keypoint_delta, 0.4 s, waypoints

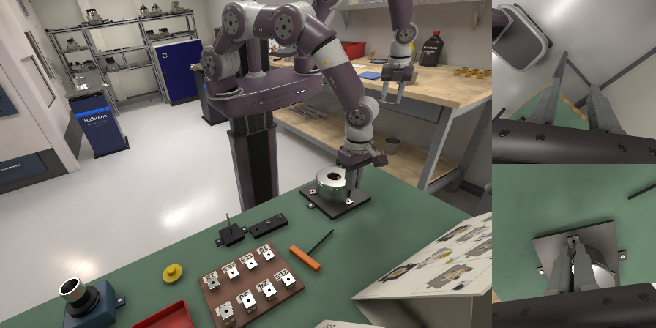R 260 472 563, 1 100 -1, -91 1 -41, 9. L 517 359 912, 0 100 1, 91 1 -41, 40. Base. Camera 1420, -6 54 84, 99 12 0

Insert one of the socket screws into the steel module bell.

R504503500490499501507499506 L500500500 B500500500
